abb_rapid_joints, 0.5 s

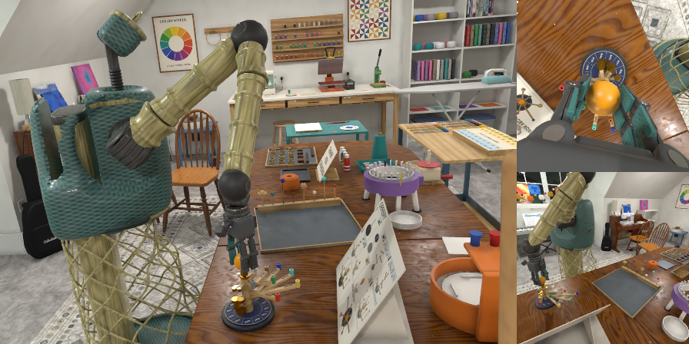R joints 129 8 -60 133 78 -40 36, 334 -612 944, 2 -1 -100, -32 95 -1, 49. Torso joints 677. Base. Camera 132 -1646 1560, 24 92 -32, 96 -27 -8
MoveAbsJ [129.3,8.4,-60.2,132.5,78.3,-40.2,36.1], vmax, fine, tool0;
g_MoveTo 49.3;
Set_torso [677.2];
Set_base [0.0,0.0,0.0];

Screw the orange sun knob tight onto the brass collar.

MoveAbsJ [125.0,6.1,-62.1,132.2,80.2,-44.9,69.4], vmax, fine, tool0;
g_MoveTo 41.3;
Set_torso [678.4];
Set_base [0.0,0.2,0.0];
